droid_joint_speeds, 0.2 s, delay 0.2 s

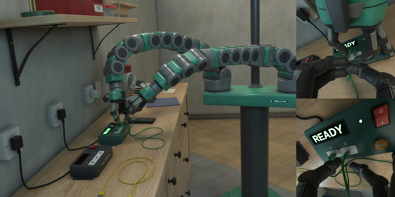R joints 28 22 -1 8 20 25 154, 812 -472 874, 28 21 -94, -96 9 -27, 52, tips 0 -16 145, 12 92 138, -12 15 146. L joints -53 27 13 2 30 16 8, 805 -430 918, 39 -68 -62, -88 -9 -47, 0, tips 0 7 130, 12 -3 130, -12 -2 132. Camera 1986 239 1279, -88 -42 -22, -42 91 -8

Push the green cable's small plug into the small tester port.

[0.06, 0.11, -0.12, -0.20, -0.33, 0.19, -0.17, 0.60, 0.000, 0.000, 0.000, 0.000, 0.000, 0.000, 0.000, 0.000, 0.000, 0.00, 0.00, 0.00, 0.00, 0.00, 0.00, -0.01, 1.00, 0.000, 0.000, 0.000, 0.000, 0.000, 0.000, 0.000, 0.000, 0.000]
